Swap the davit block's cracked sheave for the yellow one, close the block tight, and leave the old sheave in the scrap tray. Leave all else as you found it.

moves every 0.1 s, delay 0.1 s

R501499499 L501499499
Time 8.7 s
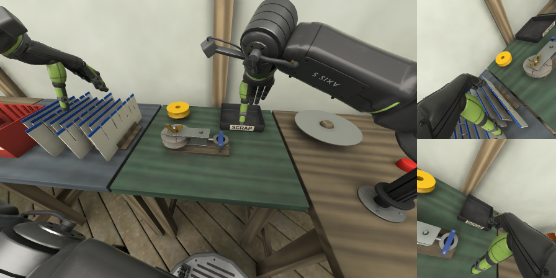C542 R527550344500600500534500594096t515488623i521606624m504606625r487607622l472604602e584525286 L414539347500600501466501406096t515512623i521394624m504394625r487393622l472396602e376547283

R501497499 L501497499
R501493499e499494500 L501492499e500495500
R500487499e499487501 L500486499e500489500
R500481499e499481501 L501480499e500483500
R501476499e499477500 L501477499e500479500
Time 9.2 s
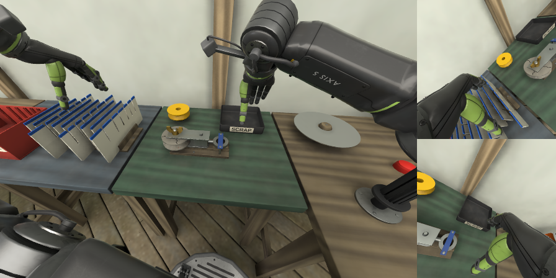C542 R527549345500600500534500594096t515488623i521606624m504606625r487607622l472604602e584526286 L414539347500600501466501406096t515512623i521394624m504394625r487393622l472396602e376548283

R501472499e498475500 L501472499e500474499
R501473499e498476500 L501472499e500474499
R500477498e498478500 L501476499e500478500
R501481499e499481500 L501480499e500483500
R501481499e499482501 L500481499e500484500
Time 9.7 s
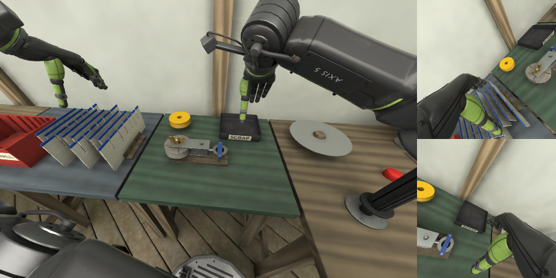C542 R527548344500600500534500594096t515488623i521606624m504606625r487607622l472604602e583523286 L414537347500600501466501406096t515512623i521394624m504394625r487393622l472396602e375545283

R501480499e499481501 L501480499e500483500
R501478499e499479500 L501478498e500481500
R501480499e499480500 L501479498e500482500
R501480498e499481501 L501479498e500482500
R500478498e499479501 L501478499e500481500
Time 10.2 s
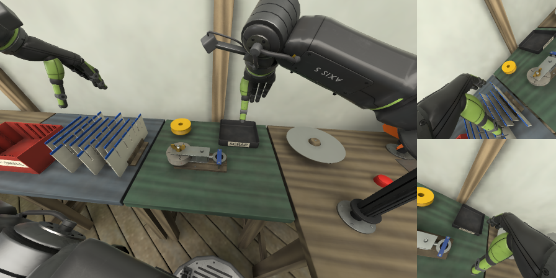C542 R527548345500600500534500594096t515488623i521606624m504606625r487607622l472604602e583523285 L414537347500600501466501406096t515512623i521394624m504394625r487393622l472396602e376545283

R500476499e498477500 L500476499e500479500
R501479499e499479500 L500479499e500481500
R501480498e499481501 L501479498e500482500
R501480498e499480501 L501479498e500482501
R500482498e500481501 L501482498e500485501
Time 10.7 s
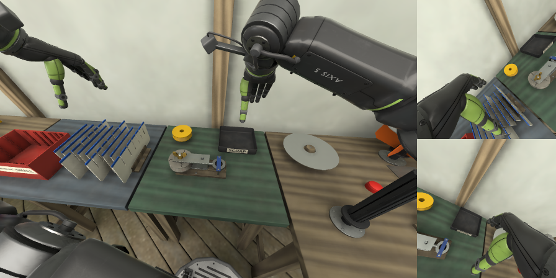C542 R527548344500600500534500594096t515488623i521606624m504606625r487607622l472604602e583524285 L414538347500600501466501406096t515512623i521394624m504394625r487393622l472396602e376545283

R501488498e500486501 L501489499e500491501
R501495499 L501495499
hold
hold
hold
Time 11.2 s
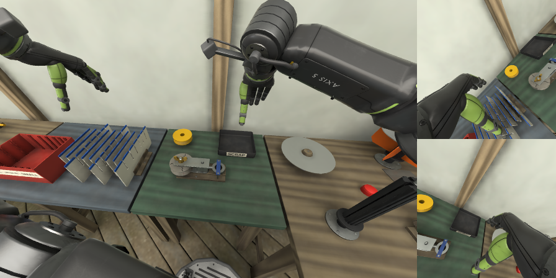C542 R527550344500600500534500594096t515488623i521606624m504606625r487607622l472604602e584525285 L414540347500600501466501406096t515512623i521394624m504394625r487393622l472396602e376547283

hold
B500501500
B499508501
B498520503
B498530504
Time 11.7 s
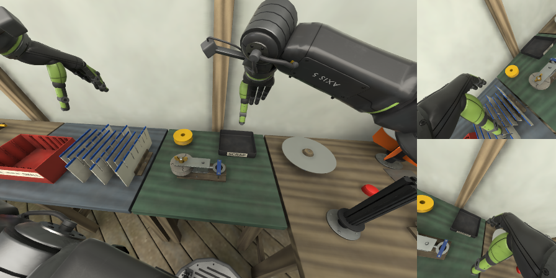C542 R527550345499600500534500594096t515488623i521606624m504606625r487607622l472604602e583525285 L413539347500600501466501406096t515512623i521394624m504394625r487393622l472396602e375547283

B498533504
B498526503
hold
R509498496
hold
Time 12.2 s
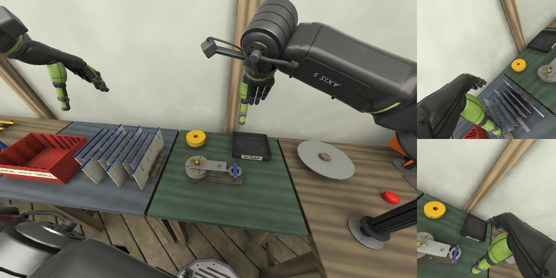C542 R528550344501600499534500594096t515488623i521606624m504606625r487607622l472604602e587525284 L415540346501600500466501406096t515512623i521394624m504394625r487393622l472396602e379547282

L506496497
hold
hold
hold
hold
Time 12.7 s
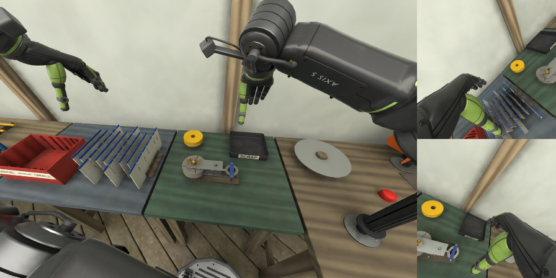C542 R527550344500600500534500594096t515488623i521606624m504606625r487607622l472604602e583524285 L413540347501600501466501406096t515512623i521394624m504394625r487393622l472396602e376547283

hold
hold
hold
Lt500503499i500496498m500498499
R498499499 Lt500511495i500486493m500491496r500495498l500498499
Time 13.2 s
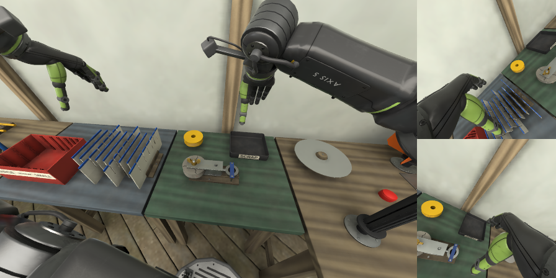C542 R527550344500600500534500594096t515488623i521606624m504606625r487607622l472604602e583525285 L414539347500600501466501406096t515512623i521394624m504394625r487393622l472396602e375547283

Lt500518489i500481488m500485491r500489494l499493495
Lt504521485i500480486m500485489r500480487l498485488
Lt500514488i500486488m500485488r500485488l498484485
Lt500507493i500493492m500489491r500492493
Lt497502497r500494494
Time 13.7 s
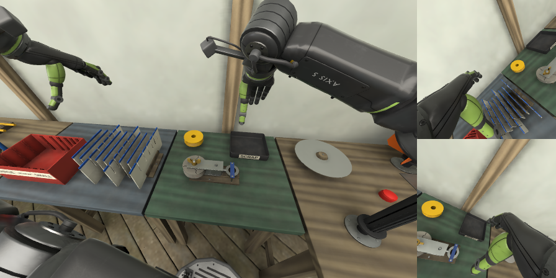C542 R527550344500600500534500594096t515488623i521606624m504606625r487607622l472604602e583525285 L414539347500600501466501406096t517535608i521372609m504374612r487374609l470381591e376547283

Lt499501499r500495496
R501500498t500505501i500495501m500495500r500495500l500497502 L501500499t499496504i500506506m500507506r500506505l501506506
R502508498500499500500e503499498 L509506499t500488510i500511510m500513510r500512510l501512510
R503519497500497500500i500493501m500495500r500495500l500497502e508499496 L518513498500501500500i500511509m500513510r500512510l501512510
R504530496500496500500t500505500i500495500m500495500r500495500l500496502 L528520499500502500500t500489507i500514509m500513508r500513508l501511508
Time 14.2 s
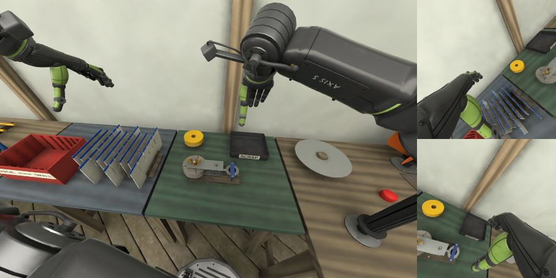C542 R527552344500600500533500594094t515493624i521601625m504602625r488602622l472602604e584524285 L416541347500600501466501406096t515529613i521378614m504378616r487379613l471389597e376547283

R504538495500495500500m500495500r500495500 L535525499500502500500i500513508m500512507r500513507l501510506
R505543495500494500500t500510501i500497500m500498500l500497501 L538529499500502500500t500496502i500512507m500512506r500513505l501510506
R505544495501494501500t500502500i500499500 L539530499500502500500t500497502i500512505m500511504r500511503l500507504
R504544494500494501500t500499500i500501500m500499500 L539530499500502500500t500495503i500513502m500511501r500512501
R504544494500494500500i500501500l501498501 L539530499501502500500t500492504i500510501m500512500r500512500l500508503
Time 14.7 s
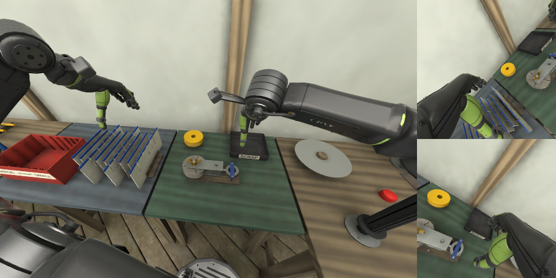C542 R529572343500600500524500597081t515500625i521595625m504598625r488597622l472597606e592534284 L433555347500600500463500407096t515520619i521395624m504395625r487396622l472402606e376549283

R504542494500494500500 L539530499501502499500t500491504i500511500m500512500r500511500l500510503
R504539495500494500500 L539529500500502499500t500489503i500512500m500512500r500511500l500509502
R503530496501495500500l500500501 L538529500500502500500t500490502i500512500m500511500r500505500l500506501
R502520497l500501500 L538529500501502500500t500490501i500504500m500505500r500505500e517458516
R501510498500499501500l500502499 L539529500501502499500t500487500i500503500m500504500r500504500
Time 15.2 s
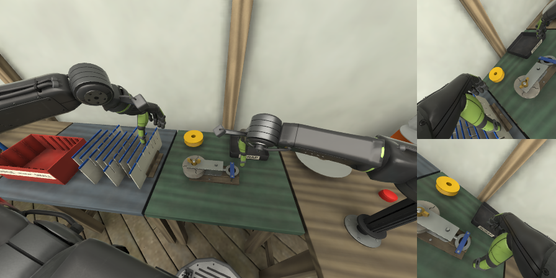C542 R531595341500600500513500599084t515497624i521596625m504597625r488597622l473596607e597546282 L455574347499600500459499409074t515505624i521416625m504415625r487414622l472414609e378532285

R501503498 L539530500501502499500t500488500
R501499499500500500500 L539530500501502500500t500492500i501500500m500501500
L539530500501502500500t501492501i500506500m500503500
Rl499502499 L532533501501502499500t500496500i500501500m500501500
L522535501t500491500i500505500m500503500
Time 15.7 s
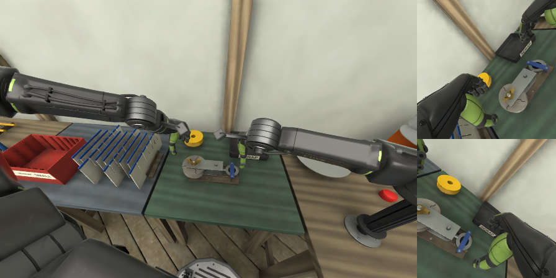C542 R531597340500600500513500599084t515497624i521596625m504597625r488597622l473595607e597547281 L476591347499600500455499411056t515490625i521420626m504418625r488417622l472415609e395514301

L511530500t500500499i500497500m500499500
L504521499i500498500
L501510499
hold
hold
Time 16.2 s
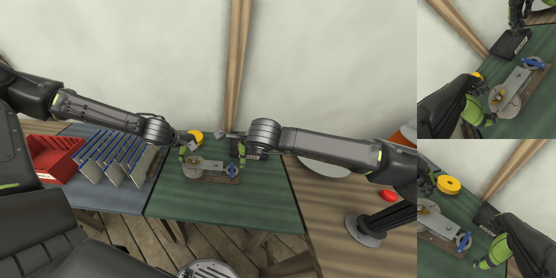C542 R531596340500600500513500599084t515497624i521596625m504597625r488597622l473594607e597547281 L480604347500600500454500411056t515489624i521418626m504418625r488417622l472415609e403518310

L501499499
hold
hold
R501499498 L500498499
R501498498
R501498498
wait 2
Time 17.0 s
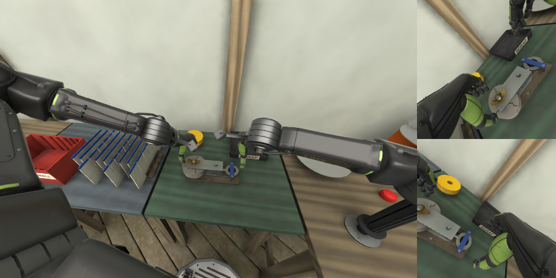C542 R531596340500600500513500599084t515497624i521596625m504597625r488597622l473594607e597547281 L480604347500600500454500411056t515489624i521418626m504418625r488417622l472415609e402518310

L505500509
L510503520
L514508529
L515512531
L510516520
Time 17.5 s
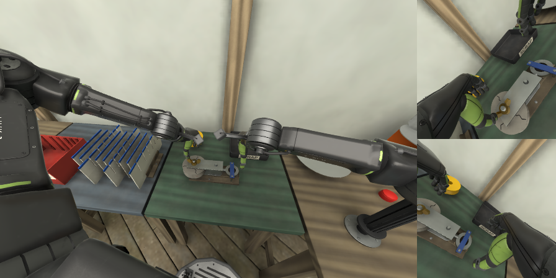C542 R531596340500600500513500599084t515497624i521596625m504597625r488597622l473594607e597547281 L484606356500600500454500411056t515489624i521418626m504418625r488417622l472415609e409517315

L502518506
L494511495
L490503489
L491498483
L496499477t499503501
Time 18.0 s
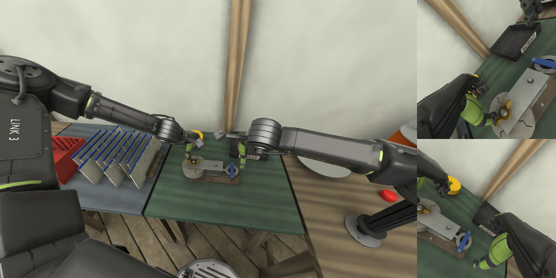C542 R531596340500600500513500599084t515497624i521596625m504597625r488597622l473594607e597547281 L483612357500600500454500411053t515486624i521418625m504418625r488417622l472415609e411522317

L508499475e506495502
L519499477t500504501
L528498488t502503500
L530499502t503502500
L523498518
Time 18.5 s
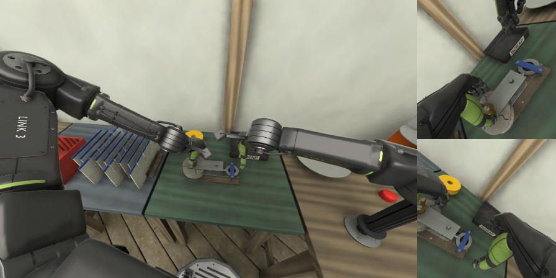C542 R531596340500600500513500599084t515497624i521596625m504597625r488597622l473594607e597547281 L491613349500600500454500411058t513491625i521418625m504418625r488417622l472415609e415521319

L512498528t504499500
L496498529t503497500
L481498524t501495500
L471498510t499494500
L468498496t497494500
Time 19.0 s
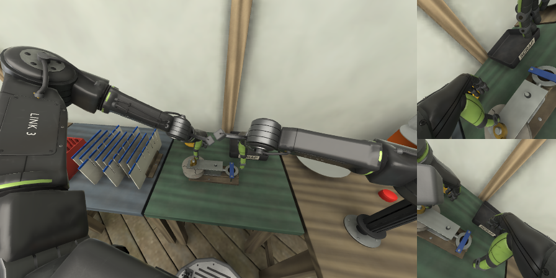C542 R531597340500600500513500599084t515497624i521596625m504597625r488597622l473594607e597547281 L492613360500600500454500411060t519493625i521418625m504418625r488417622l472415609e420519321

L475499480t495497500
L486500470t494500500
L504500468t495503500
L519499473t498505500
L530499487t500506500
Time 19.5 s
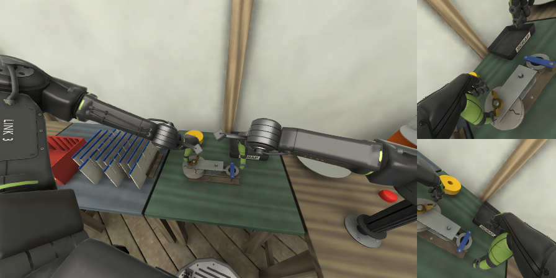C542 R531596340500600500513500599084t515497624i521596625m504597625r488597622l473594607e598547281 L484612350500600500455500411051t512484624i521418625m504418625r488417622l472415609e409521316

L532498502t502505500
L525498516t504503500
L513498526
L497498529t504498500
L483498525t503495500
